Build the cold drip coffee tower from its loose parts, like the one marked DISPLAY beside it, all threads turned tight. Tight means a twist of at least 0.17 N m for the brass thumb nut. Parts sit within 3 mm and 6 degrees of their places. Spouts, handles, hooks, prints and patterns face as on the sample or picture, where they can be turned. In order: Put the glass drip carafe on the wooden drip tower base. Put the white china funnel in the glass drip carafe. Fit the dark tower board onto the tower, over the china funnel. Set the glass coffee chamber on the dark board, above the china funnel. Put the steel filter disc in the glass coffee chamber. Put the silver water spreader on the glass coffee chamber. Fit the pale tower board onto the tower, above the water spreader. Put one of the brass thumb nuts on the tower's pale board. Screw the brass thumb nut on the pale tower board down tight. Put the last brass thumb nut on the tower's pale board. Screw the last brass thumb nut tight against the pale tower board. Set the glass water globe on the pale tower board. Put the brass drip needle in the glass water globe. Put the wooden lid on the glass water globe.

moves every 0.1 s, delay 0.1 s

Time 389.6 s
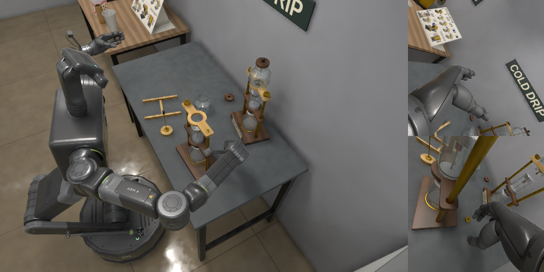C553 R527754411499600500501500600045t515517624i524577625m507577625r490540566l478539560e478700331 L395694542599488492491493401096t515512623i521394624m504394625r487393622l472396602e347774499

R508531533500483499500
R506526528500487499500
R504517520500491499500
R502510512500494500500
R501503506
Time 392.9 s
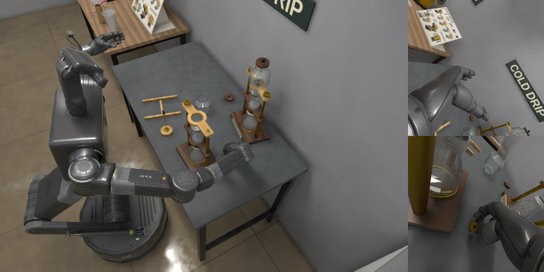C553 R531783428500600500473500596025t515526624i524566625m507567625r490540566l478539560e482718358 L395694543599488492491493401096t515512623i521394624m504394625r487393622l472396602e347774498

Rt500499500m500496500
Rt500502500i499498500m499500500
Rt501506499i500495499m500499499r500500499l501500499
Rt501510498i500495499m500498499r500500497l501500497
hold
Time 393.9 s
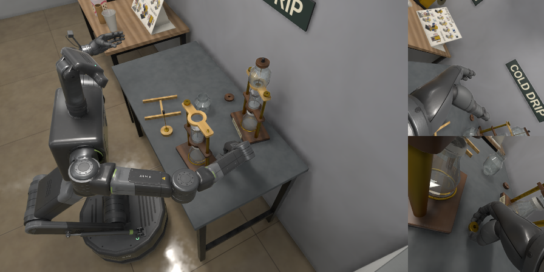C553 R531779428500600500473500596021t515528625i524564626m507564625r490540561l479540555e483716357 L396694543599488492491493401096t515512623i521394624m504394625r487393622l472396602e347774498

R497451486500503500500t501511497m499495498l500500498e500472475
R496446483500503500500t501512497r500501498l500501498e499470475
R495442484500503500500i499493498e496470476
R495441487500503500500r499501499l500501499e495470481
R494441491e495471487
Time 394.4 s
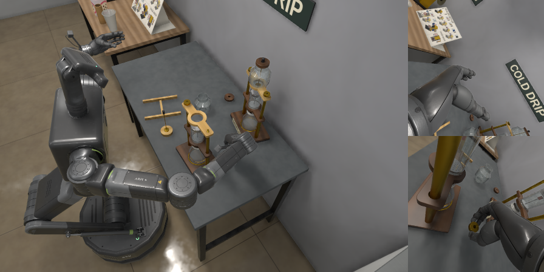C553 R530755421501600500477501597021t515528624i524564626m506563625r491541558l479540552e483703346 L396694542599488492491493401096t515512623i521394624m504394625r487393622l472396602e347774498

R493440494500502500500r499501499l500501499e495471491
R492440498e495471497
R490440500500500499500e495471500
R487440501r500502499e494472501
R484444500500499499500e493472500
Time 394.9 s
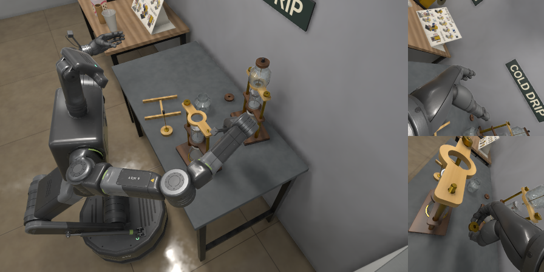C553 R526725419502600500480501598021t515528624i524564626m506563625r490542557l478542551e480688342 L396694542599488492491493401096t515512623i521394624m504394625r487393622l472396602e347774498

R480447498500498500500
R476455493500497500500
R473465489
R472476486500498501500
R471487485500497502500e491494479
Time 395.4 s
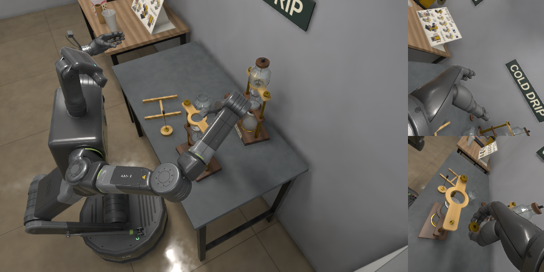C553 R517703418503600500477501597021t515528624i524564626m506563625r490543556l478542551e476677339 L395694543599488492491493401096t515512623i521394624m504394625r487393622l472396602e347774498

R474496486500497502500e492497480
R480501489500498501500
R488502493500499501500
R495501497
hold
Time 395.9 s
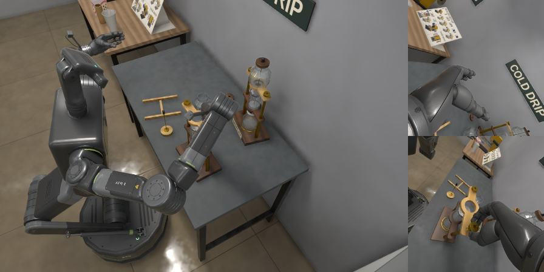C553 R504699412501600500473501596021t515528624i524564626m506563625r490543556l478542551e473676330 L395694542599488492491493401096t515512623i521394624m504394625r487393622l472396602e347774498

hold
Rt500511497i498492497
R500500499
R500502499499500501500
R501505499499500502500
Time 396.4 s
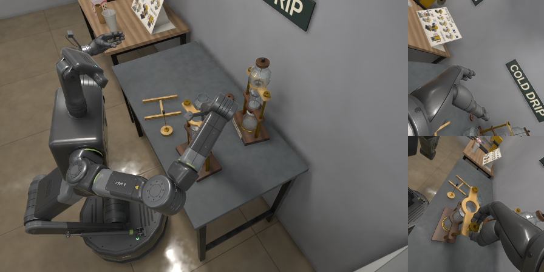C553 R504699412501600500473501596021t514528624i523564625m506563625r490543556l478542551e473676330 L395694542599488492491493401096t515512623i521394624m504394625r487393622l472396602e347774498

R501506499
R501506499
R500506499
R499506499
R499505499
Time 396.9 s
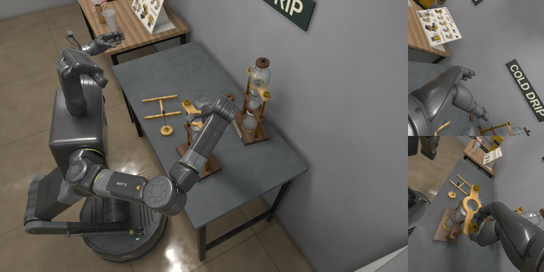C553 R504702412499600499473501596021t514527624i523563625m506563625r490543556l478542551e473678330 L395694542599488492491493401096t515512623i521394624m504394625r487393622l472396602e347774498

R500504499501500499500
hold
hold
R500501499500512500500t501513497m501496499
R500501499500526500500e488491482
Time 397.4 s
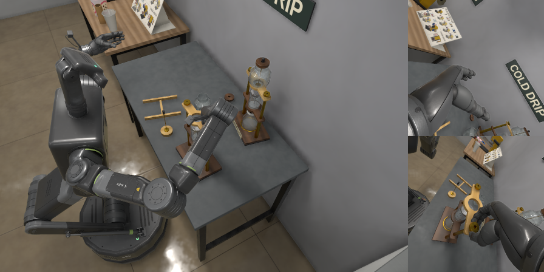C553 R504704412500600500473500596021t514528624i523563625m506563625r490543556l478542551e473679329 L395694542599488492491493401096t515512623i521394624m504394625r487393622l472396602e347774498

R500500498500539500500
R500500498500548500500t502513497
R500501498500552500500e479476484
R500501499500554499500
R500501499500554499500
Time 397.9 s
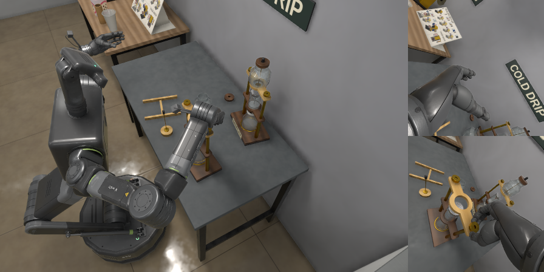C553 R504704411499600499537501593021t513528624i523564625m507564625r490543556l478542551e466672320 L395694542599488492491493401096t515512623i521394624m504394625r487393622l472396602e347774498

R499501499500554500500e486465515
R500500499500554500500t504512497i499491498m499494498
R500500499500554500500
R500500499500554499500e494466543
R499501500499555500500
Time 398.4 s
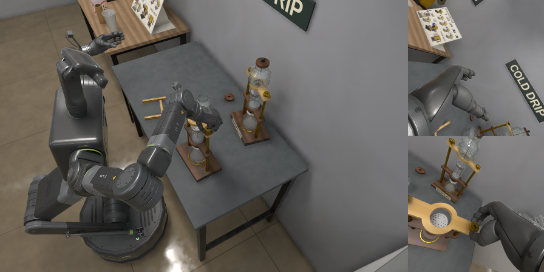C553 R504704411499600500596501527021t515528624i524564626m506564625r490543556l478542551e459655328 L395694542599488492491493401096t515512623i521394624m504394625r487393622l472396602e347774499

R499500500499555500500e496473555
R500500500499553500500
R500500500499554500500e499489554
R500501500499553500500
R500500500499545500500
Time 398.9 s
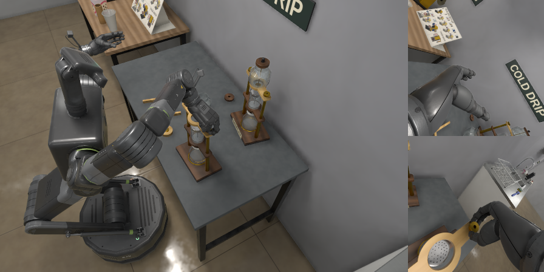C553 R504704411499600500579500439020t515528624i524564626m506563625r490543556l478542551e458644353 L395694542599488492491493401096t515512623i521394624m504394625r487393622l472396602e347774498

R500500500500536500500t500509498i499493498m500496499
R500500500500524500500t500503499i500498499m500499499e501502520
R500500500500513500500t500499500i500501500m500501500
R500499500500506500500t501499500i500501500m500501500
Rt501498500i500502500m500501500
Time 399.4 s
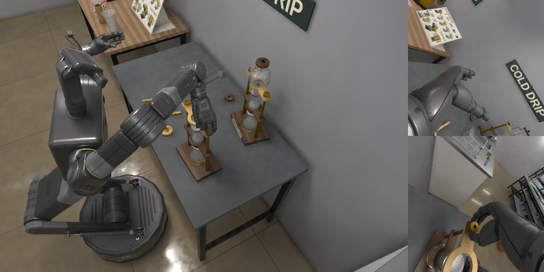C553 R504704412500600499536500407023t514527624i524565626m506565625r490543556l478542551e459645367 L395694542599488492491493401096t515512623i521394624m504394625r487393622l472396602e347774498

Rt501497500i500502500m500502500
Rt500495500i499506500m500505500r500499501l500499501
Rt500497500m500506500r500500503l501497503
Ri500503500m500504500r500499504l501498505
R500500499500492500500m500501500r500497505
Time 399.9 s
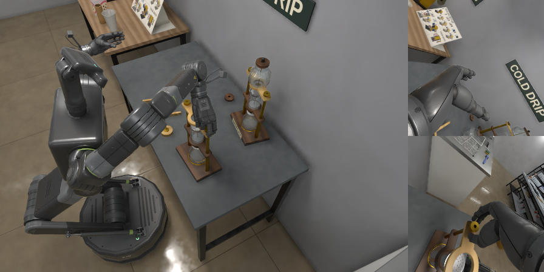C553 R504704412500600500534500406033t515523624i523571626m506570625r490542557l478540552e459645367 L395694543599488492491493401096t515512623i521394624m504394625r487393622l472396602e347774498

R500500499500479500500r500498506
R500499498500464500500l500500502
R500499498501451500500r500501503e495497458
R500499498501444500500r500500502l500500502
R500499499501441500500
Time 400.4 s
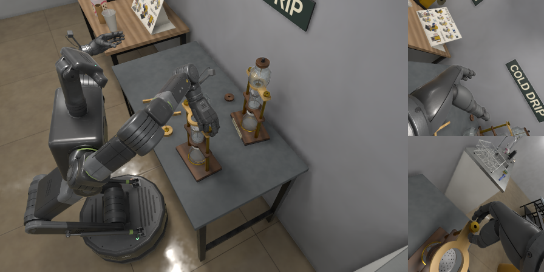C553 R504704412500600500571500430034t515522624i524571626m506571625r490540564l478539557e458644356 L395694543599488492491493401096t515512623i521394624m504394625r487393622l472396602e347774498

R500499499500441500500l500500502e502518442
R500500499500440500500
R500500499500441500500e504531450
R501501499500443501500
R501500499501444501500
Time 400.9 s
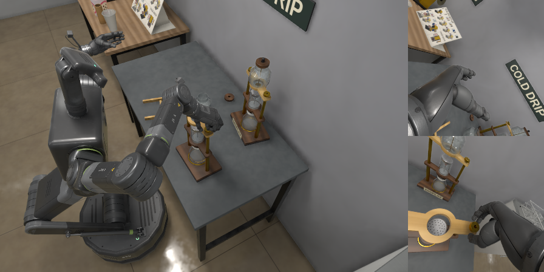C553 R504704412500600499597500525034t515522624i524571626m506571625r490540566l478539559e459654329 L395694542599488492491493401096t515512623i521394624m504394625r487393622l472396602e347774498

R501500500501444501500e519550478
R501500499501445500500e526557491
R502501499500444501500e531559506
R502501498500444501500
R501501500501451501500
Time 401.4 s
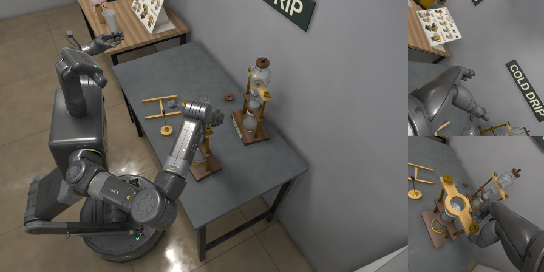C553 R504703412500600499535501594034t515522624i524571626m506571625r490540566l478539559e469679321 L395694542599488492491493401096t515512623i521394624m504394625r487393622l472396602e347774498

R500499500501460500500t500504500i500494500m500496500
R499499499500472499500t500505500i500493500m500495500
R499499498500481500500i500494500m500495500
R500499499t500504500m500496500
R501500499500499500500t500502499i499497499m500499499
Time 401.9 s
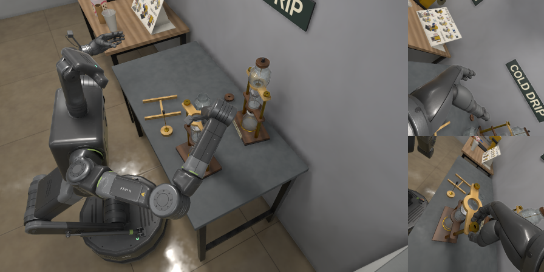C553 R504704411500600500473500596025t515526624i524565626m506567625r490540566l478539559e476686330 L395694542599488492491493401096t515512623i521394624m504394625r487393622l472396602e347774499

R500500499500504500500t500505499i499495499m500498499r500500498l501500499e498496497
R500500499500510500500t500508498i499494498m500497498r500500497l501501497e495495491
R500500499500521500500
R500500499500533499500t501509498i499494499m500496499r500500497l501500497
R501499499500545499500t502509498r500500497l500500498
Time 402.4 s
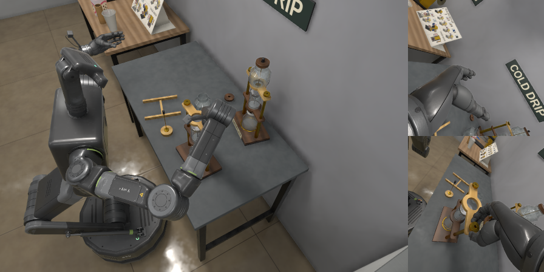C553 R504704411499600500485500599022t514528624i524564625m506565624r490540563l479540557e475685327 L395694542599488492491493401096t515512623i521394624m504394625r487393622l472396602e347774498

R501499499500552500500t502510498i499494499m500496499l500500498e483481480
R500500499500556500500r500500497l500500498
R500500499500557500500t501511497i499492497m500495498l500501498
R500500499500558500500r500501497l500501498e493469511
R501500499500558500500l500501498
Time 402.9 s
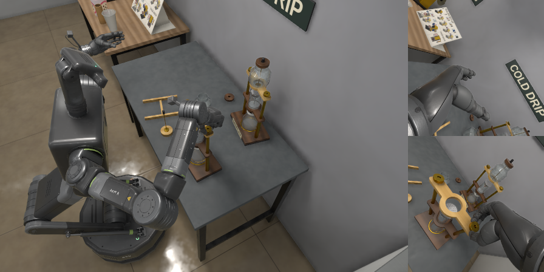C553 R504704411500600499566501575021t515529624i524564626m506565625r490540559l479540553e468676320 L395694542599488492491493401096t515512623i521394624m504394625r487393622l472396602e347774498

R501499499500559500500l500501498
R501499499500559500500r500501499e502469543
R501499499500560500500
R500499499500560499500e498470554
R500500499499560500500t502512497m500496499r499501499e487462559
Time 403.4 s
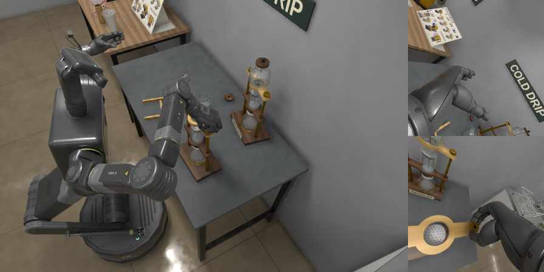C553 R504704411499600500599501484021t515528624i525563625m506564624r490542557l478542551e468661337 L395694543599488492492493401096t515512623i521394624m504394625r487393622l472396602e347774498

R500499499499559500500e480462560
R500498499500552499500
R500499498500541499500t502509498i499495499m500497499e497496536
R500499498500526500500t501503499i499498499m500498499
R500499498500515500500t500499500i500501500m500500499
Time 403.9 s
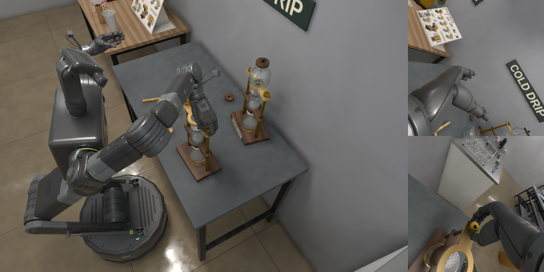C553 R504704411500600500546500411021t515528624i525564625m506565625r490542556l478542551e463649362 L395695543599488492491493401096t515512623i521394624m504394625r487393622l472396602e347774498

R500499499500506500500t500499500m500501500
Rt500499500i500502500m500502500
Rt500499500i500503500m500503500
Rt500496500i500504500m500504500
hold
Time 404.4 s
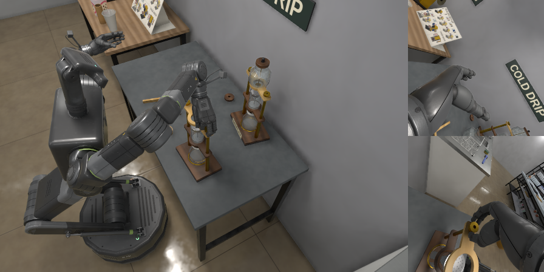C553 R504704411500600499533499406026t515526624i524566625m506566624r490542556l478542551e463649365 L395694542599488492491493401096t515512623i521394624m504394625r487393622l472396602e347774499

Rt500498500i500504500m500503500r500500502l500499501
R500500499500499500500m500502501r500498506l501498505
R500500499500488500500i499502500r500500505l500499504
R500500499501473500500r500499502l500499503
R500499498501458500500r501498503l500500502e495495464
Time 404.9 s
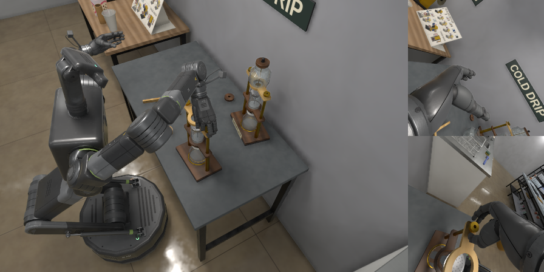C553 R504704412500600499538499408033t515523624i524571625m506571625r490541561l478540555e463649364 L395694543599488492491493401096t515512623i521394624m504394625r487393622l472396602e347774499

R500499498500448500500r501498504
R500499498500442500500r500500504l501500502
R500499499500440500500l501499503e499515444
R501500499500440501500
R500499499500440501500r500500501e500527447
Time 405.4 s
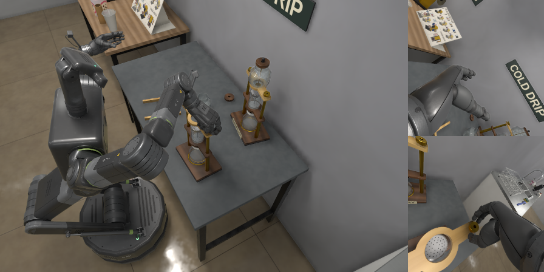C553 R504704411500600500596500471033t515523624i524571625m506571625r490540565l479539558e462651341 L395694542599488492491493401096t515512623i521394624m504394625r487393622l472396602e347774498

R500500499501441501500l500500501
R500500499501443500500
R501501499501445500500
R502499500501445500500e515544485
R502500500501445501500e523552498
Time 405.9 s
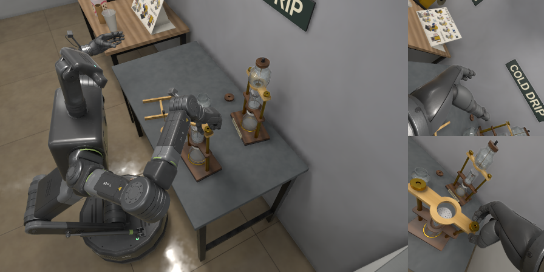C553 R504704411500600499576501566033t515523624i524571625m506571625r490540566l479539560e464667321 L395694542599488492491493401096t515512623i521394624m504394625r487393622l472396602e347774498

R501501499500444501500
R501501499500447501500
R500499500501454500500
R500500500501465500500t500504500i500495500m500495500
R500500500500475500500
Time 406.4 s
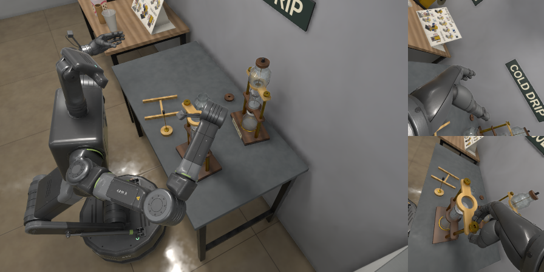C553 R504704411500600500495500600033t515523624i524571625m506571625r490540566l479539560e474685325 L395694542599488492491493401096t515512623i521394624m504394625r487393622l472396602e347774498

R500500499500485500500t500504500i500495500m500495500
Rt500504500i500496500m500497500
R500499499500501500500t500501500i500499500
R500499499499505500500t501505499i500498499m500497499r500500499l500500499
R500499499499513500500t501509498i499496499m500495498r500500497l501500497
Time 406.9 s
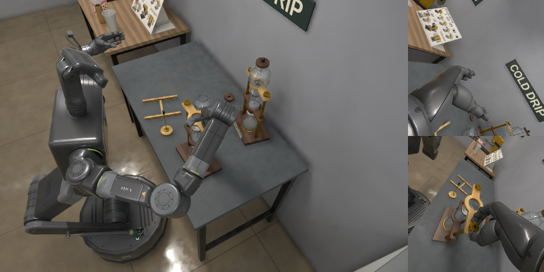C553 R504704411499600500472500596023t515527624i524565626m506565626r490540566l479539560e476687330 L395694542599488492491493401096t515512623i521394624m504394625r487393622l472396602e347774498

R500499499500524500500t501511497i499495498m500494497
R500499499500537499500t501512497i499494499m500493498r500500497l501501497e486490476
R499499499500548499500r500500497l501500497
R499499499500554499500i499494499r500500497l500500498
R500499499500556500500r500500497l500500498
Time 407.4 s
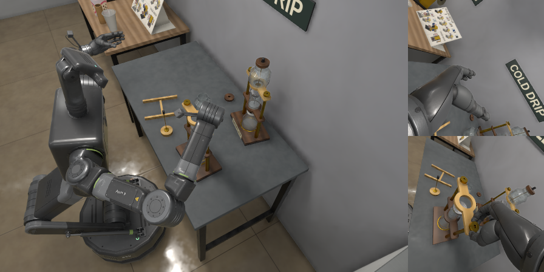C553 R504704411500600499520501598021t515529624i524565625m507564625r490540562l479540556e471683322 L395694542599488492491493401096t515512623i521394624m504394625r487393622l472396602e347774498

R500499500500557500500m499493497r500500497l500500498e490471502
R500499500500558500500
R500499500500558500500r500501498l500501498
R500499500500559500500e501467536
R500499499500560499500
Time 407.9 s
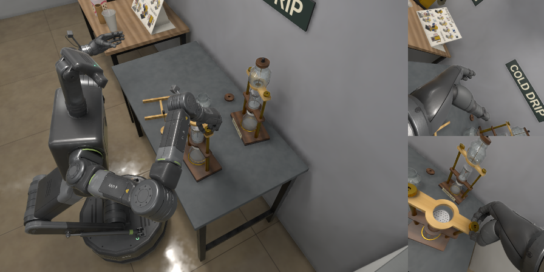C553 R504704411499600499592501538020t515529624i524565625m506564625r490540558l479540553e468670325 L395694542599488492491493401096t515512623i521394624m504394625r487393622l472396602e347774498

R500499499500561499500i499494498m500494498r499501499l500501499e501470551
R500500500500560500500e493465556
R501499499499560500500e481458560
R500499499499557500500r500501499e478463559
R500499499500549499500e485479549
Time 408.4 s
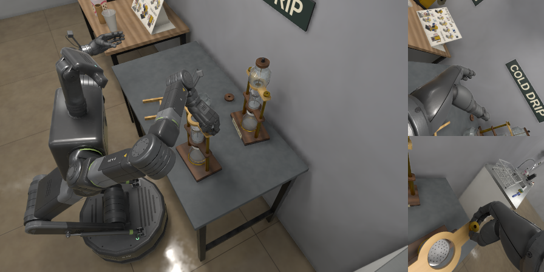C553 R504704411499600500580500440020t515529624i523564625m506564625r490541557l478541551e465652350 L395694542599488492492493401096t515512623i521394624m504394625r487393622l472396602e347774498

R501499498500537499500t500508498i500496499m500497499
R501499498500523500500t500502500i500499500m500499500
R500499499500512500500t500499500i500501500m500501500r500499501
R500499499t501499500i500502500m500501500
Rt501498500i500502500m500502500
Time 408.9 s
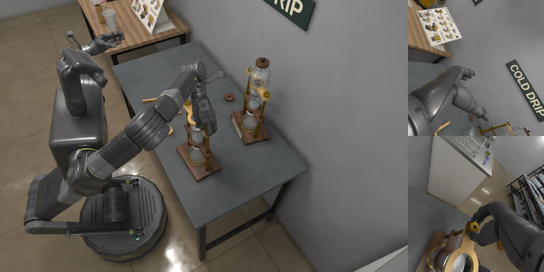C553 R504704411500600500534500406023t514527624i524565625m506564626r490542557l478541551e462648365 L395694542599488492491493401096t515512623i521394624m504394625r487393622l472396602e347774498

Rt501498500i500503500m500503500
Rt500496500i500504500m500506500r500500502l500499501
Rt500497500i500504500r500500504l501497503
Rr500499503l500499505
Rr500501504l500499504
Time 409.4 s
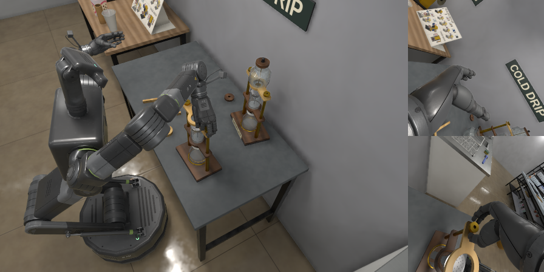C553 R504704411500600499533499406032t515523624i524570625m506570626r490541559l478540552e462648366 L395694542599488492491493401096t515512623i521394624m504394625r487393622l472396602e347774498

R500500499r500500504l500500502
Rl501500502
R501500499
Rr500500502l500500502
Rl500500502
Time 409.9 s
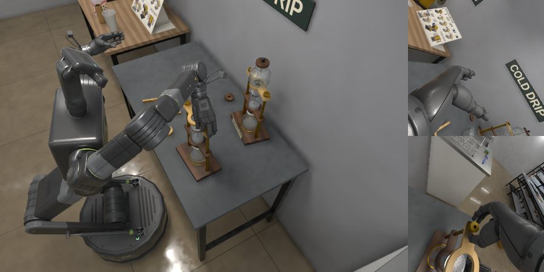C553 R504704411500600500533499406034t515522624i524571625m506571626r490541564l479539557e462648366 L395694542599488492491493401096t515512623i521394624m504394625r487393622l472396602e347774498

hold
R500499499500490500500
R500500499500477500500
R500499498501461501500e495494469
R500499498501449501500
R500498498501442500500
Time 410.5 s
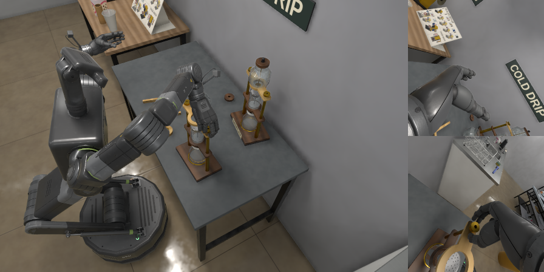C553 R504704412500600500559500419034t515522624i524571625m506571626r490541566l479539559e461647359 L395694543599488492491493401096t515512623i521394624m504394625r487393622l472396602e347774498

R500500499500441500500e499513444
R500500499500441500500
R500500499500441500500e501527446
R500499499501441500500
R500500499501442500500e504535459
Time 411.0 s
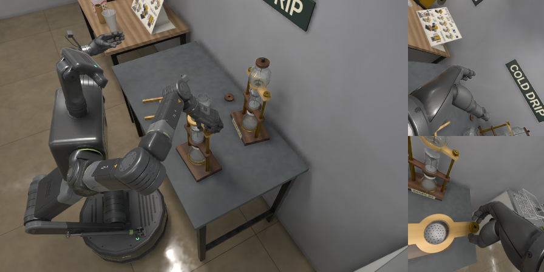C553 R504704412500600499600501507034t515522624i524571625m506571626r490541566l479539559e461654332 L395694542599488492491493401096t515512623i521394624m504394625r487393622l472396602e347774499

R501500499501443501500
R501500499500445501500e516545482
R502500500500445501500e525555495
R502501499501444501500
R501501499501446501500
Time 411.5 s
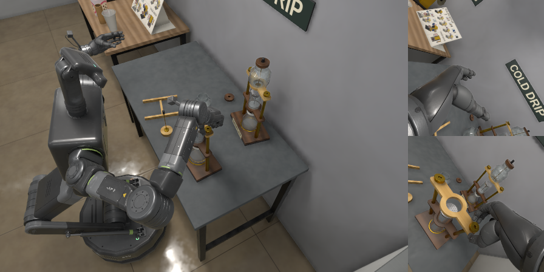C553 R504704411500600499550501587034t515522624i524571625m506571626r490541566l479539559e467675320 L395694542599488492491493401096t515512623i521394624m504394625r487393622l472396602e347774498

R500499500501453500500
R499499500500462500500t500505500i500496500m500495500
R500500500500472500500
R500500499500482500500t500505500i500496500m500494500
R500500499t500501500i499500500m500499500
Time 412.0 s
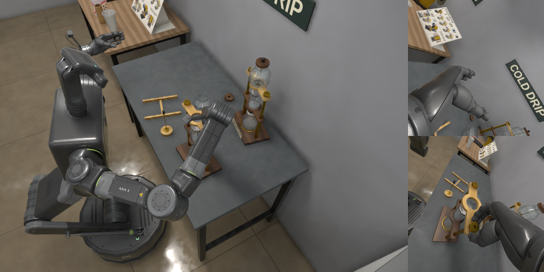C553 R504704411499600500478500597027t515526624i524568625m506568626r490541566l479539559e475685329 L395694542599488492491493401096t515512623i521394624m504394625r487393622l472396602e347774498

R500499499500500499500t500504499i500498500m500498499r500500499
R500499499500505499500t501509498i499496499m500496498r500500497l500501498
R500499499500511500500t501511497i500495499m500495498l501500497
R500500499500522500500i499495499r500500497l501501497
R500499500500534500500m500495499r500500497l501501498e487491478
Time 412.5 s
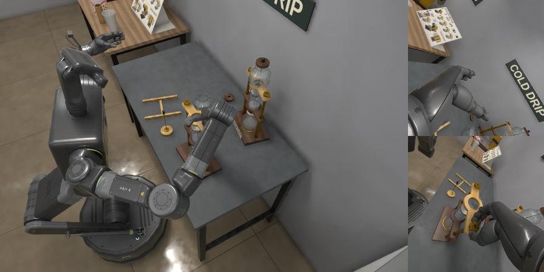C553 R504704411500600500477500597022t515529624i524566625m506565625r490541563l479540557e475685329 L395694542599488492491493401096t515512623i521394624m504394625r487393622l472396602e347774498

R499499500500546500500t501510498i499495499l500500498
R499499500500553500500m500495498r500500497l500500498
R500499500500556500500t501511497i499494498m500495498l500500498e484475488
R500499500500555500500r500501497l500501498
R500499500500556500500l500501498
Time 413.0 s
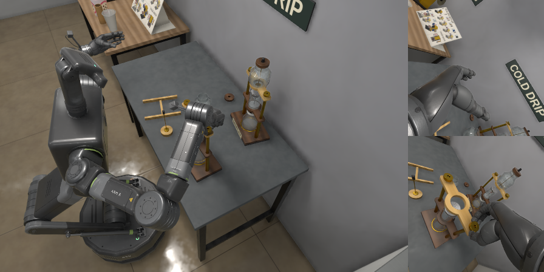C553 R504704411499600499552501586021t515529624i523566625m506564625r490541560l479540554e468678320 L395694542599488492491493401096t515512623i521394624m504394625r487393622l472396602e347774498

R500499500500557500500t501511497r500501498l500501498
R500499500500558499500e499466533
R501499500500559499500r499501498
R501499500500560500500e502470551
R501499500500561500500e499471556
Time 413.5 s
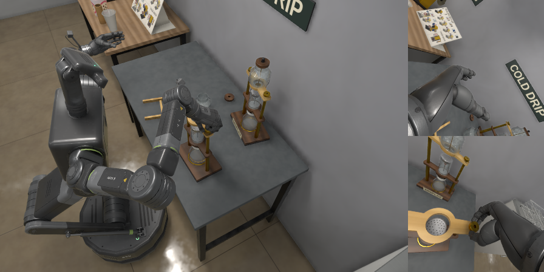C553 R504704411500600500600500505021t515529624i523565625m506564625r490542557l478541551e467662332 L395694542599488492491493401096t515512623i521394624m504394625r487393622l472396602e347774498

R501500500499561501500e489465560
R501499499499560501500e482465562
R501498499499552500500e486478552
R501499499500542500500t501510498i500496500m500496499r500501500
R501499499500528500500t500504499i500499499m500498499
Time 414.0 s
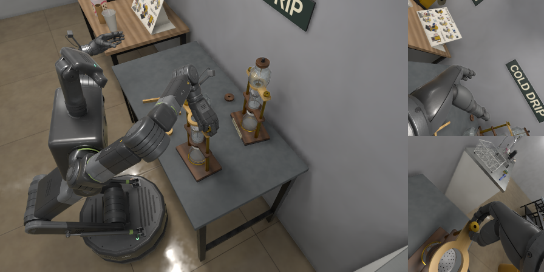C553 R504704411500600499558499418021t515528624i523565625m506564625r490542556l478541551e462648359 L395695543599488492492493401096t515512623i521394624m504394625r487393622l472396602e347774498

R501499499500516501500t501500500i500501500m500500499r500499500
R500499499500507501500t501499500i500502500m500501500r500499500
Rt501499500i500503500m500502500
Rt501499500i500503500m500503500
Rt501497500i500503500m500504500
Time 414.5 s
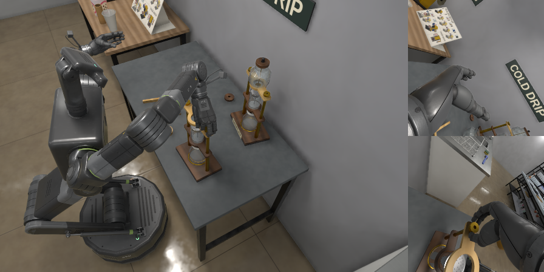C553 R504704411500600499533499406025t514526624i523566625m506565625r490542556l478541551e463649365 L395694542599488492491493401096t515512623i521394624m504394625r487393622l472396602e347774498

Ri500501500
Ri500501500m500503500r500500501l500500501
R500500499500494500500i500501500m500502500r500500503
R500500499500481500500i500502501r500499503l501498505
R500499499501466500500r500499507l500499503e495494474
